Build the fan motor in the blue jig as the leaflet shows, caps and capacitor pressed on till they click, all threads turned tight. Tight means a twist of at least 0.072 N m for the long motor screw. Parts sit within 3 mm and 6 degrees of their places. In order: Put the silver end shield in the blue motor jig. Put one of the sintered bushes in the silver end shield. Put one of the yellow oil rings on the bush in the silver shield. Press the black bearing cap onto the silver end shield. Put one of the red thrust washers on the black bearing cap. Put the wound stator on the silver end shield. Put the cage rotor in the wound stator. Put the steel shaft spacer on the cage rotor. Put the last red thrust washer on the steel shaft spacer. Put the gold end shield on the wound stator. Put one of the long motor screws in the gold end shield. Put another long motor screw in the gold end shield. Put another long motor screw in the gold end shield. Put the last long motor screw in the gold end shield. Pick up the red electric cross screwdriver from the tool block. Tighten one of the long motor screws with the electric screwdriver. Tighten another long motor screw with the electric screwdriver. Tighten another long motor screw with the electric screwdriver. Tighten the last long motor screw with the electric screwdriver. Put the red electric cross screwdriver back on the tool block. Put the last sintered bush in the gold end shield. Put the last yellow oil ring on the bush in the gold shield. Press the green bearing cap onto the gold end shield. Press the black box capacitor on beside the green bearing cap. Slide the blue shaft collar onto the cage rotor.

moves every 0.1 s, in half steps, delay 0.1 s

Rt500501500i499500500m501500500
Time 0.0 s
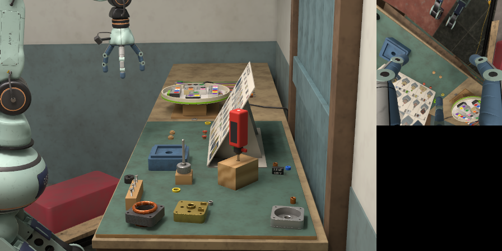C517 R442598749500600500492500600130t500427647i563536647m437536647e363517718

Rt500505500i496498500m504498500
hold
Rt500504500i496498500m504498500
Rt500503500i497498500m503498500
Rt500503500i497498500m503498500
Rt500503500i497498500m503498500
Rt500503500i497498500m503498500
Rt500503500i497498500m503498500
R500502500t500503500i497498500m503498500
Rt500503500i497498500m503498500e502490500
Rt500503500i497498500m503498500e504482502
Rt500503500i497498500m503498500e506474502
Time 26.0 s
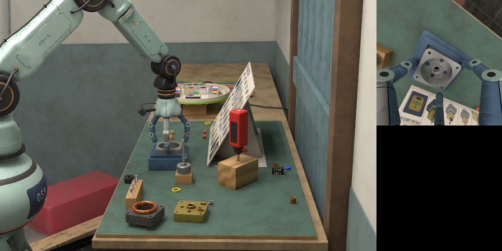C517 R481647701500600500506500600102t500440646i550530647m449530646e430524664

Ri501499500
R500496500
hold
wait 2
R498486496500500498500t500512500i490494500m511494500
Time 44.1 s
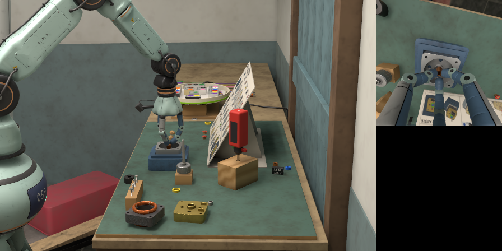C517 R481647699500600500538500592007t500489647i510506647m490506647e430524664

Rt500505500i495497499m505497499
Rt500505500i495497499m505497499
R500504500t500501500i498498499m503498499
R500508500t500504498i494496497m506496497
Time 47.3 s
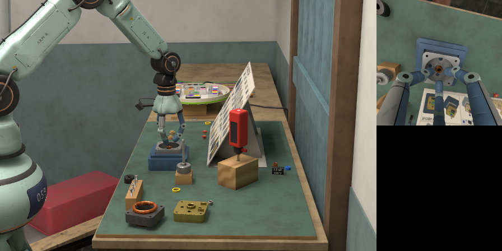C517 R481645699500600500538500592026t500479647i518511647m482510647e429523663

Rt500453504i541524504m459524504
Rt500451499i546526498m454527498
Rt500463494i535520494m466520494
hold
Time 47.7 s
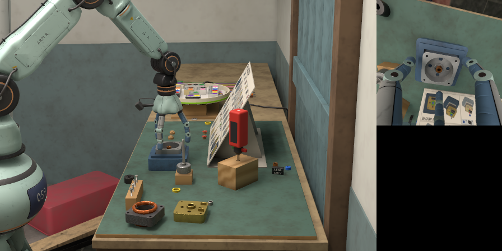C517 R481645699500600500538500592131t500426649i563537650m436537650e429523663

hold
hold
hold
hold
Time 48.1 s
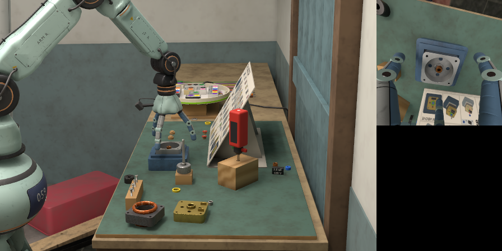C517 R481645699500600500538500592142t500418647i571541646m430541647e429523663

R500484496t500504500i496497500m504497500
R501466490t500513500i489494500m510494500
R503448466i489494500m510494500
R507438440500502500500t500510500i490495500m509495500
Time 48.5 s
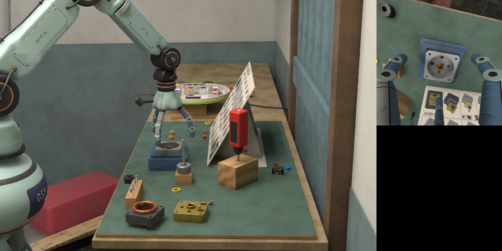C517 R482639696500600500538500592127t500429647i562536647m438536647e426519660

R509440418t500506500i490494500m509495500
R512452407t500505500i490494500m510494500
R513470399t500505500i490494500m510494500
R513484395498502500500t500506500i490494500m510494500
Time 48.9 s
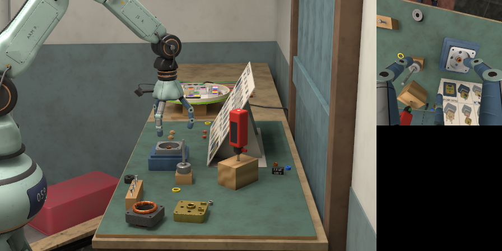C517 R484628677500600501539499592105t500436647i551529647m449529647e422511648

R513502395t500507500i490494500m510494500
R513520399500502500500t500508500i490494500m510494500
R512544407t500509500i490494495m510494496
R511564417498502500500t500509500i490494491m510494492
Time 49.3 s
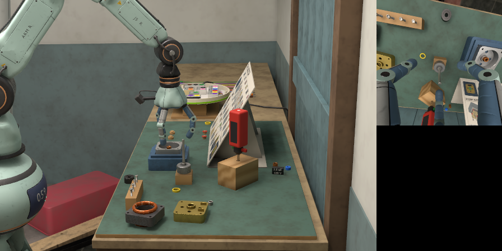C517 R487632655500600501540499591081t500445647i539522646m461523646e424511639

R509580437t500509500i488493487m510494489
R508590455498502500500t500510497i490494490m510494489
R504584474t500512492i490495494m510495493
R501570488t500512489i497499498m508496496
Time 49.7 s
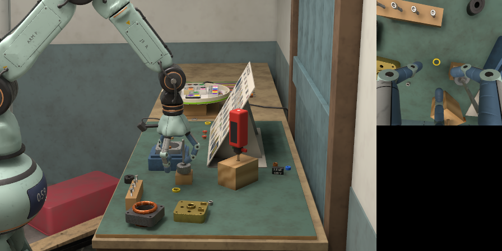C517 R488651644500600500542500591052t500458644i525515633m473515634e434520636

R500548496t500512489i496498499m503498499
R500530498t500510493m502498500
R500512500t500508496m501499500
Rt500503501m502499499
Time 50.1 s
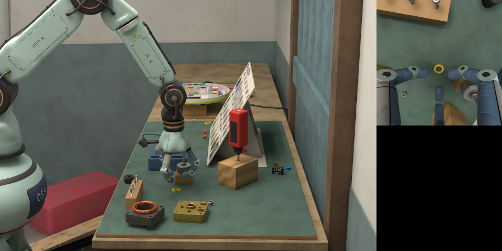C517 R488658643500600500542500591037t500472633i522513633m477513633e438524636

Rt500498502i494496497m507497497
Rt500498500i500499500m501500500
Rt500504498i500499500m501500500
Rt500504498i503501501m497501501
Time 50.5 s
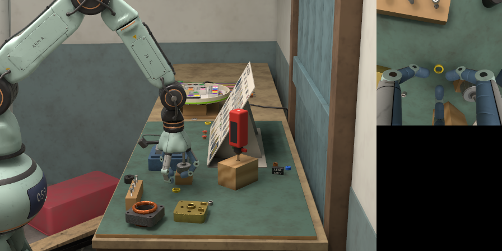C517 R488658643500600500542500591033t500472633i520511632m480512632e438524636

Rm498501501
Ri501501501
R500504500
R500512500
R500524500
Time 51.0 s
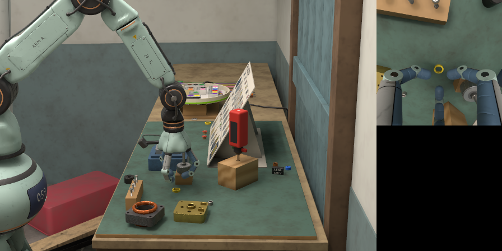C517 R488658643500600500542500591034t500475633i522512633m479512633e439525636

R500536498
R500542498
R500534500
R500522500
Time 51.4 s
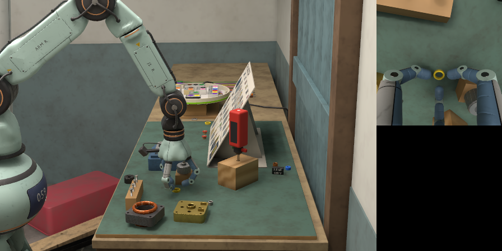C517 R488666643500600500542500591034t500475633i522512633m479512633e443530637

R500510500
hold
hold
Rt500505500i496498500m504498500
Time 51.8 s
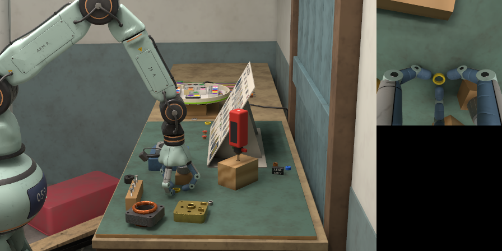C517 R488668643500600500542500591034t500475632i522512632m479512633e443531637

hold
Rt500505500i496498500m504498500
Rt500503500i496498500m504498500
Rt500503500i496498500m504498500
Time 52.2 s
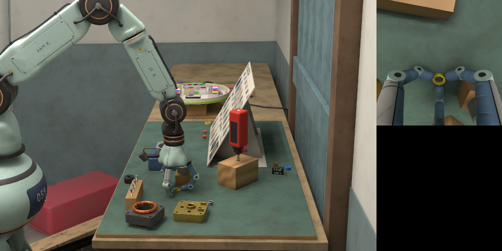C517 R488668643500600500542500591024t500480632i517510632m483510632e443531637

Rm504498500
Rt500500501i500500501m500500501
Rt500500499i498499498m502499498
Rt500502498i496498497m504497497
hold
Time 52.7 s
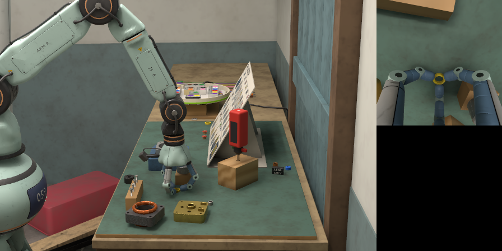C517 R488668643500600500542500591020t500481632i515509632m485509632e443531637

R500492500t500503499i496497498
R500478500
R500454502i497498499
R500426504
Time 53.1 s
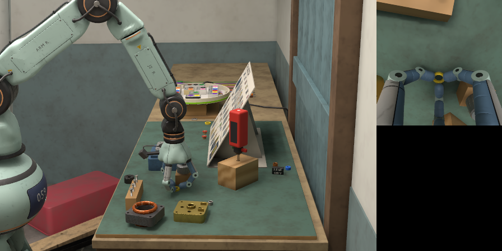C517 R488663643500600500542500591018t500482632i515508631m486508631e441527637

R499408508
R497400516m503499499
R495402530
R494408548
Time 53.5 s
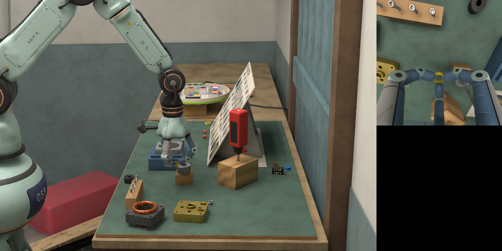C517 R488642647501600500542500591018t500482632i515508632m486508632e429515637

R492424566
R491446584
R490472595
R489496601
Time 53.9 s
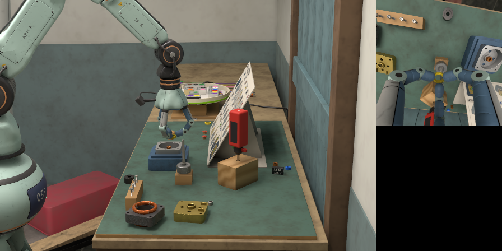C517 R486630664500600499542500591018t500482632i515508632m486508632e422511644

R489518601
R489534601
R490544595
R489550587502500500500
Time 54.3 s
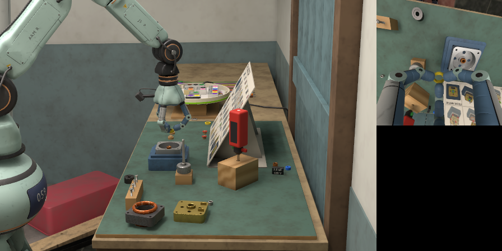C517 R483636686500600499542501591018t500482632i515508632m486508632e425516654

R490554575
R493550558
R497542538
R498532518
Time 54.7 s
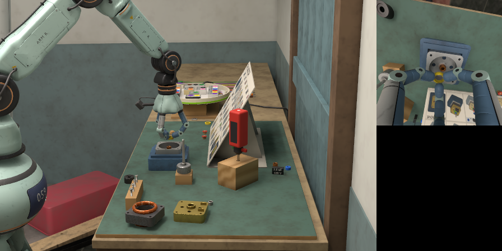C517 R482647699500600499542500591018t500482632i515508632m486508632e430524663

R498518504
hold
R500502498
hold
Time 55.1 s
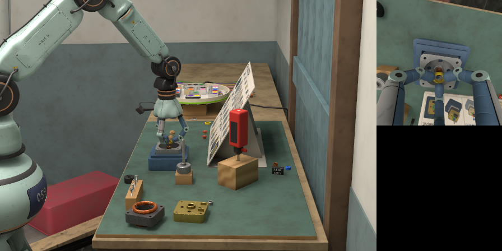C517 R481649699500600500542500591018t500482632i515508632m486508632e431525664

hold
hold
R500502500
R500506500
R500510500
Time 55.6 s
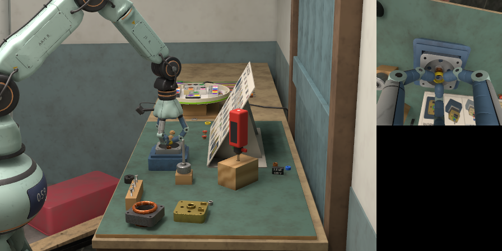C517 R482650699500600500542500591018t500482632i515508632m486508632e431525664

R500510500
R500510500
R500510500
R500510500
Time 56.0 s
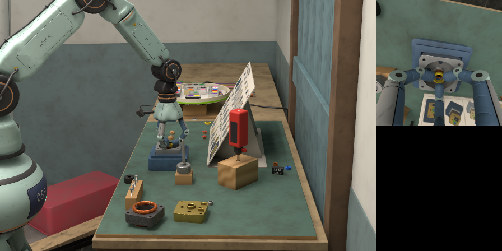C517 R482652699500600500542500591018t500482632i515508632m486508632e432526665

R500510500
R500508500i497497498m502498499
Ri498497498
R500500500
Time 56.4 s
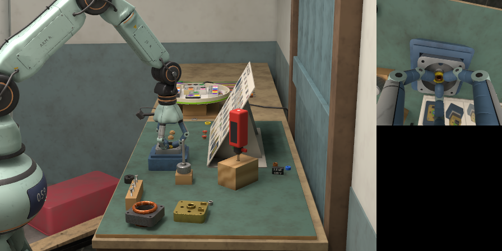C517 R482653699500600500542500591018t500482632i515508632m486508632e432527665

hold
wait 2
Ri497499499
hold
Rt500502499i498499499m502499499
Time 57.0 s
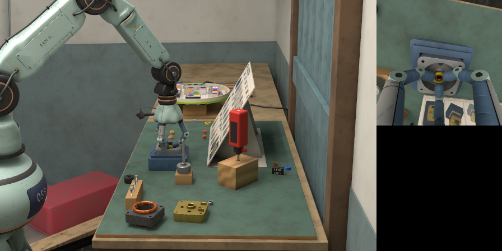C517 R481653699500600500542500591018t500482632i515507632m485508632e432527665

Rt500501500i499500500m501500500
R500500500500502500500t500499500i501500500m499501500
Rt500496500i503502500m497502500
hold
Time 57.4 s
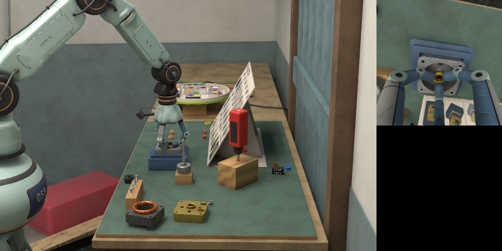C517 R481653699500600500542500591019t500482632i515508632m485508632e432527665

R500494500
R500488500
R500486500m499501500
R500488500i500501500
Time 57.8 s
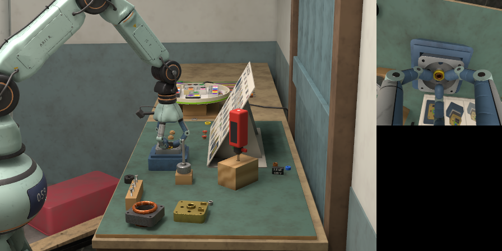C517 R481651699500600500542500591025t500478632i518509632m483510632e432526664

Rm499501500
R500498500
hold
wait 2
R495488494t500492500i508505500m493504500
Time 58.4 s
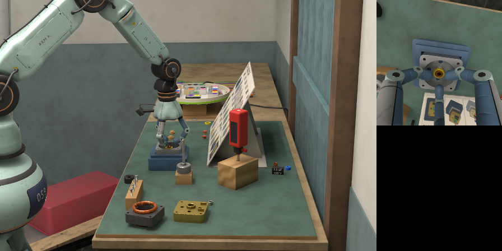C517 R481650699500600500542500591026t500478632i518510632m482511632e431525664

R486478481
R466482455
R446496429
R435508416
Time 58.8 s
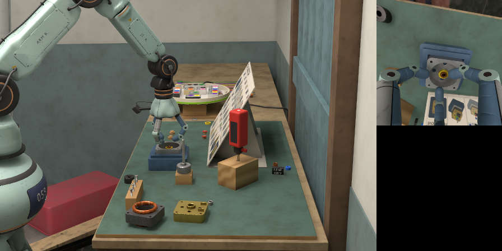C517 R476647692500600500542500591042t500471632i525515632m475514632e427519659

R431520414
R431528414
R435530418500502502500
R444526429
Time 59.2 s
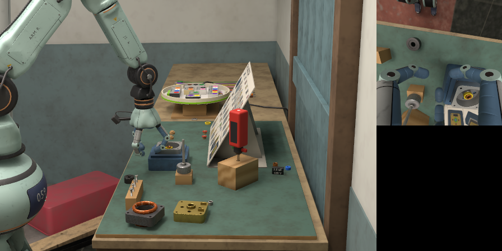C517 R461652674500600501542499591043t500470632i526515632m475515632e423513651

R455524442
R469518459
R482510476
R491504489
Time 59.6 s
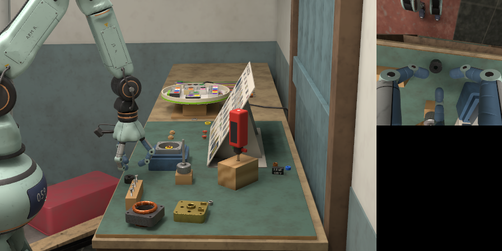C517 R453656662500600501543499590043t500470632i526515632m475515632e424513647

hold
hold
hold
hold
R500510500
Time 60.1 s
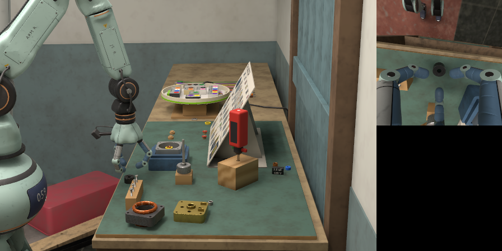C517 R452656662500600501543500590043t500470632i526515632m475515632e424513647

R502522500
R502534500
R500540500498500500500
R500532500
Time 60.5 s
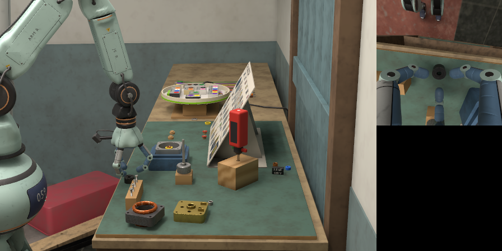C517 R452662662500600500543500590043t500470632i526515632m475515632e429517649

R500518500
R500508500
hold
hold
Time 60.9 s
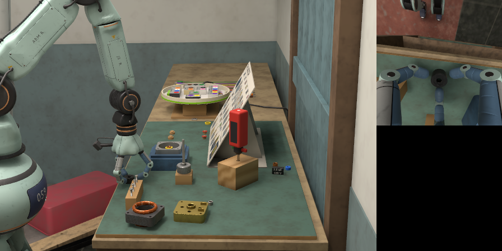C517 R452666662500600500543500590043t500470632i526515632m475515632e431519650

hold
Rt500506500i496498500m504497500
hold
hold
Rt500503500i496498500m504498500
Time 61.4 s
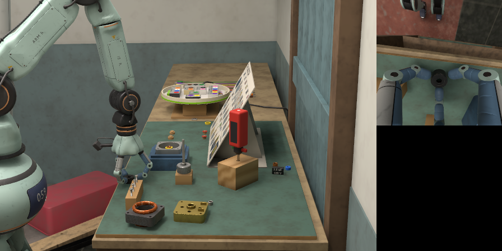C517 R452666662500600500543500590034t500476632i523513632m478512632e431519650

Ri496498500m504498500
Rt500502500i496498500m504498500
Rt500503500i496497500m504498500
Rt500499500i500499500m501500500
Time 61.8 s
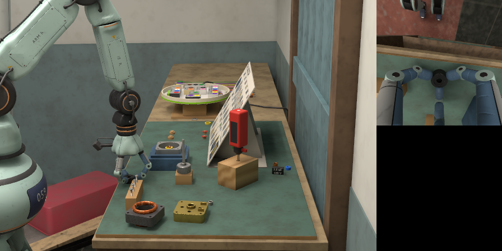C517 R452666662500600500543500590028t500477632i519511633m481511633e431519650

Rt500500499i497498498m503498498
Rt500503498i494497496m506497496
Rt500505498i493497496m507496496
hold
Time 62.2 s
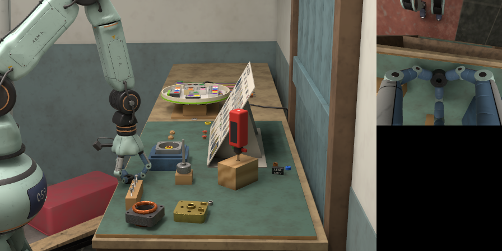C517 R452666662500600500543500590027t500477632i519511632m482510632e431519650

R502492502
R505478506i494497497
R516462521
R534450543
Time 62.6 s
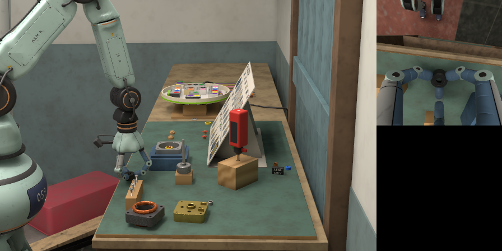C517 R454661664500600500543500590026t500478632i519511632m483510632e428516650

R547446562
R554446573
R560450575
R560456575
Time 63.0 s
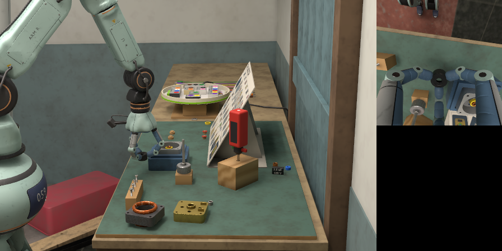C517 R465650679500600499543501590026t500478632i519511632m483509632e424514654

R560464577
R560472575
R553486567
R542504554
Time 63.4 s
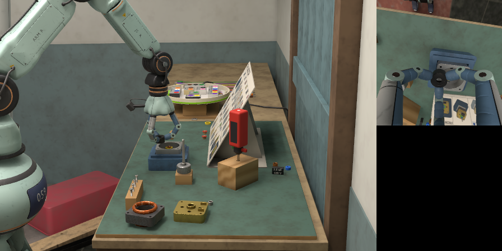C517 R478643695499600499543501590026t500478632i518511632m483509632e427519660

R527516534
R513522515
R504518504
hold
